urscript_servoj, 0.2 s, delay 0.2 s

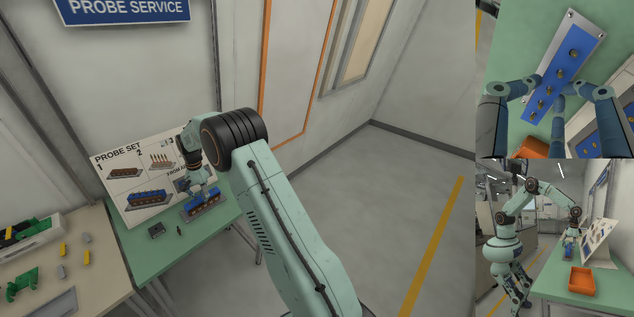R joints 7 41 79 1 62 -7, 544 -65 937, -14 1 -99, 99 0 -14, 26, tips 0 -28 147, 11 13 142, -10 13 142. Torso joints 289. Base. Camera 38 155 1553, 61 -50 -62, -63 -77 0
servoj([0.1148, 0.7133, 1.3708, 0.0119, 1.0778, -0.1205])
rq_move(209)
set_thumb([0.000, -0.028, 0.147])
set_index([0.011, 0.013, 0.142])
set_middle([-0.010, 0.013, 0.142])
set_torso([0.289])
set_base([0.000, 0.000, 0.0000])

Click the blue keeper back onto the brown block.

servoj([0.1143, 0.7331, 1.3699, 0.0117, 1.0581, -0.1203])
rq_move(237)
set_thumb([0.000, -0.002, 0.135])
set_index([-0.003, -0.002, 0.132])
set_middle([0.004, -0.002, 0.131])
set_base([0.000, 0.000, -0.0001])
